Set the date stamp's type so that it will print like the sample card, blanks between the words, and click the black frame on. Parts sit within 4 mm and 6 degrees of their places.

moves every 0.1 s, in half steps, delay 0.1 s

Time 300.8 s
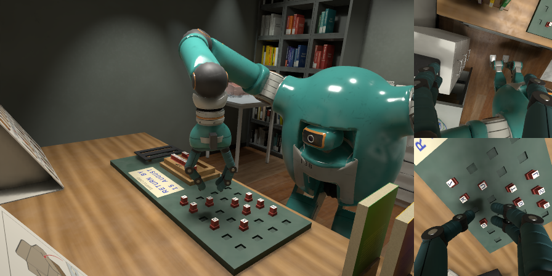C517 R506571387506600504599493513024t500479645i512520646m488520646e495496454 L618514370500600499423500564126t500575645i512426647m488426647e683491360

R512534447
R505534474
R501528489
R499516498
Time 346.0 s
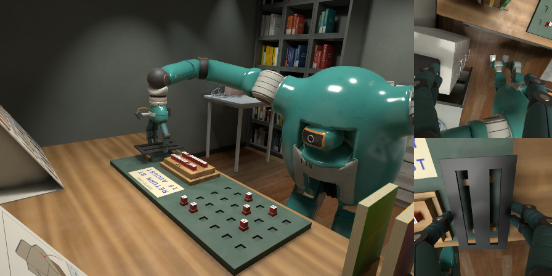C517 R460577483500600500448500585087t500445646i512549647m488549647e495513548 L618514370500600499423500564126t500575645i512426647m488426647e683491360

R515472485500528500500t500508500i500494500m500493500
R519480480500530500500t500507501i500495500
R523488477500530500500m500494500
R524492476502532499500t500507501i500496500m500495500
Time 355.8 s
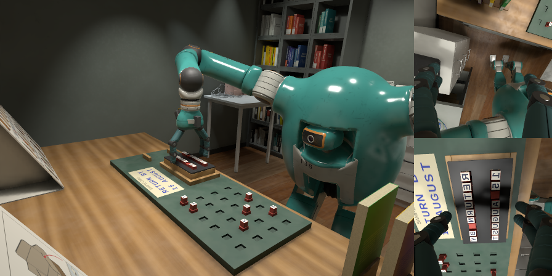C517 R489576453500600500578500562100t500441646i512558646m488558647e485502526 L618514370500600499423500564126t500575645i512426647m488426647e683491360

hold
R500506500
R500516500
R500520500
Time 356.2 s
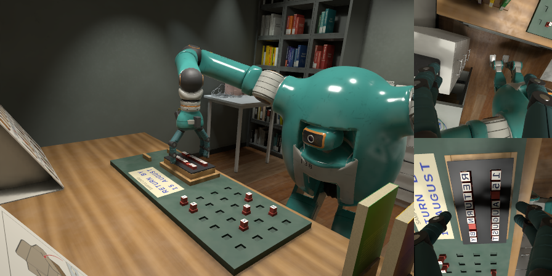C517 R489578453500600500578500562101t500440646i512558646m488558647e484502526 L618514370500600499423500564126t500575645i512426647m488426647e683491360

R500518500
R500514500
hold
hold
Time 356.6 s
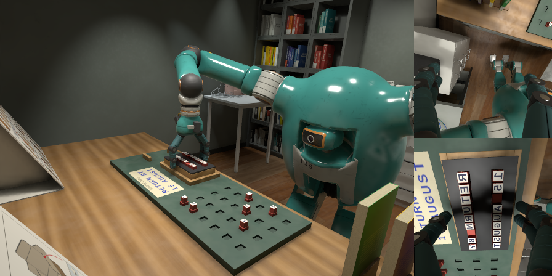C517 R488581453500600500578500562101t500440646i512558646m488558647e484503525 L618514370500600499423500564126t500575645i512426647m488426647e683491360

hold
Rt500508500i500494500m500496500
hold
Rt500506500i500494500
Rt500497500i500495500m500496500
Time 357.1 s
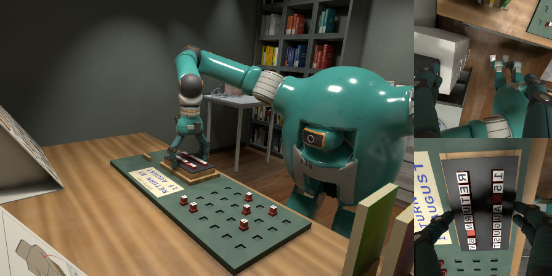C517 R488580453500600500578500562091t500445646i512553646m488554647e484503525 L618514370500600499423500564126t500575645i512426647m488426647e683491360

Ri500499500m500496500
Rm500496500
Rt500501500i500498501m500500499
Rt500506500i500495500m500498500
Rt500510501i500492501m500495501
Rt500509501i500492501m500494501
Rt500509500i500490500m500493500
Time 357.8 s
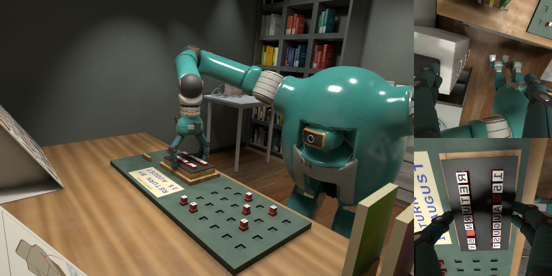C517 R489580453500600500578500562087t500447646i512551647m488551647e484503525 L618514370500600499423500564126t500575645i512426647m488426647e683491360

Rm500493500
R500498500
R500496500
R500492500
R500488500
R499490498
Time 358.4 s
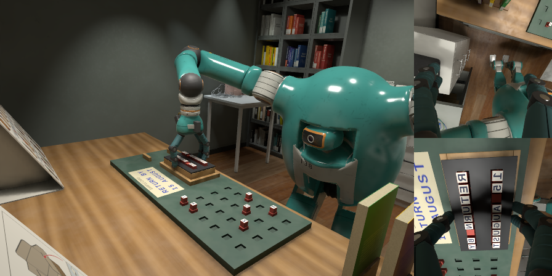C517 R489579453500600500578500562087t500446646i512551647m488551647e484503525 L618514370500600499423500564126t500575645i512426647m488426647e683491360

R499494498
hold
R500494500
hold
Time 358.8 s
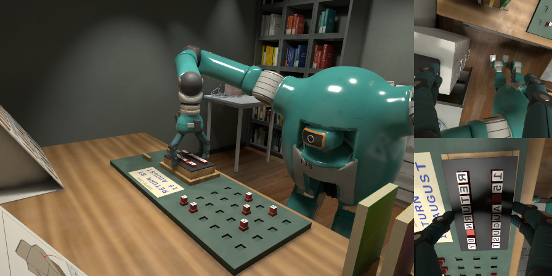C517 R489579453500600500578500562087t500446646i512551647m488551647e484503525 L618514370500600499423500564126t500575645i512426647m488426647e683491360

hold
R500502500
R500506500
R500506500
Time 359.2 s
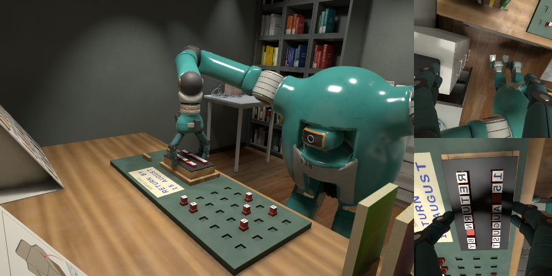C517 R489579453500600500578500562087t500446646i512551647m488551647e484503525 L618514370500600499423500564126t500575645i512426647m488426647e683491360

R500506500
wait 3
R500502500t500505500i500496500m500497500
Rt500499500i500500501m500499500
R500500500t500498500i500501500m500502500
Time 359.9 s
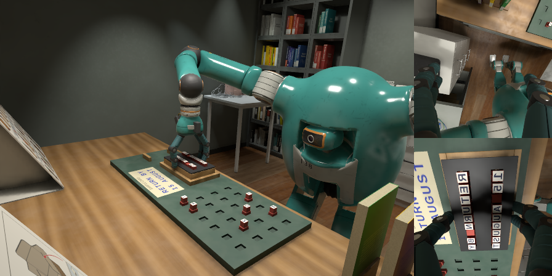C517 R489580453500600500578500562091t500444645i512552647m488552647e484503525 L618514370500600499423500564126t500575645i512426647m488426647e683491360

Rt500497500i500503500m500503500
Rt500496500i500504500m500504500
Rt500494500i500507500m500507500
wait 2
Rt500499500
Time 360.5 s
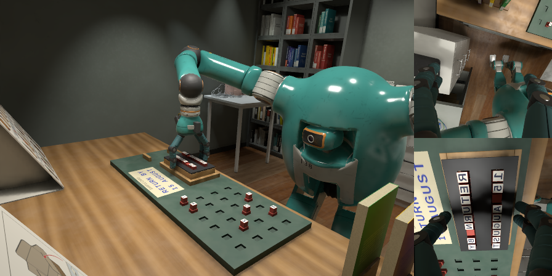C517 R489580453500600500578500562103t500439646i512559647m488559647e484503525 L618514370500600499423500564126t500575645i512426647m488426647e683491360

hold
R500494500
R500486500
R500472500
R500456500
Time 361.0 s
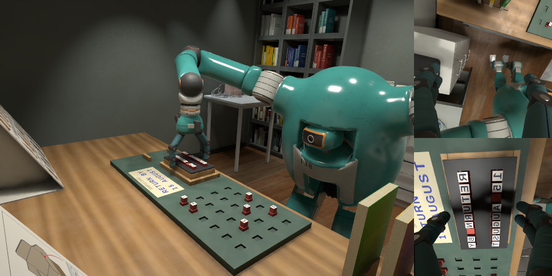C517 R489578453500600500578500562104t500438646i512559647m488559647e484503526 L618514370500600499423500564126t500575645i512426647m488426647e683491360

R499440502
R496426507t500501500
R490420517
R482422532
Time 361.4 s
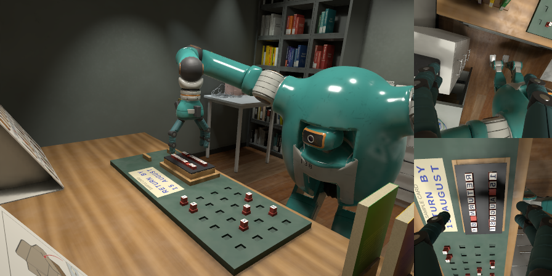C517 R488564454500600500578500562103t500439645i512559647m488559647e486502530 L618514370500600499423500564126t500575645i512426647m488426647e683491360

R474430547
R467440559
R467452559
R471462552
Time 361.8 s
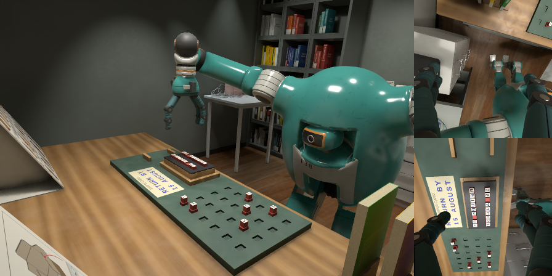C517 R482549465500600500578500562103t500439645i512559647m488559647e490506539 L618514370500600499423500564126t500575645i512426647m488426647e683491360

R476470540
R484478530
R490488517
R496496507
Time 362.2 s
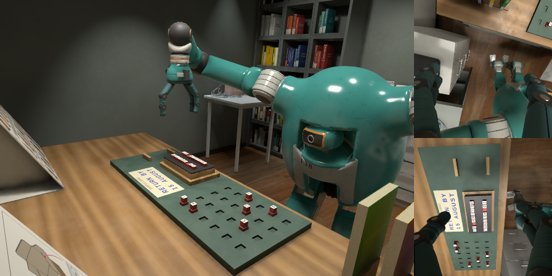C517 R478543474500600500578500562103t500439645i512559647m488559647e492508543 L618514370500600499423500564126t500575645i512426647m488426647e683491360

hold
hold
hold
hold
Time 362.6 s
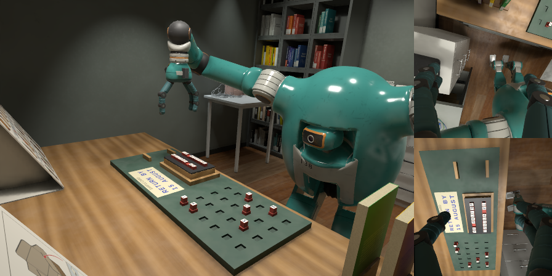C517 R477543474500600500578500562103t500439645i512559647m488559647e492508543 L618514370500600499423500564126t500575645i512426647m488426647e683491360

hold
hold
hold
hold
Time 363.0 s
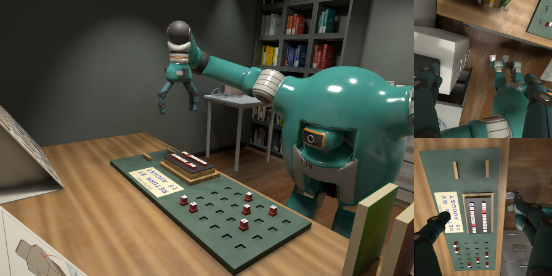C517 R477543474500600500578500562103t500439645i512559647m488559647e492508543 L618514370500600499423500564126t500575645i512426647m488426647e683491360

hold
hold
hold
hold
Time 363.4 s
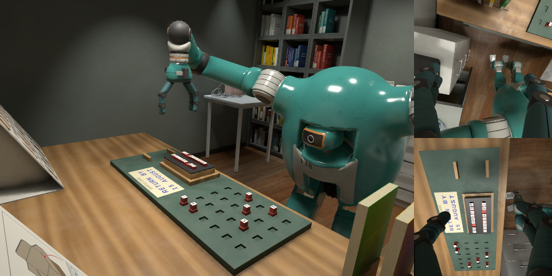C517 R477543474500600500578500562103t500439645i512559647m488559647e492508543 L618514370500600499423500564126t500575645i512426647m488426647e683491360

done
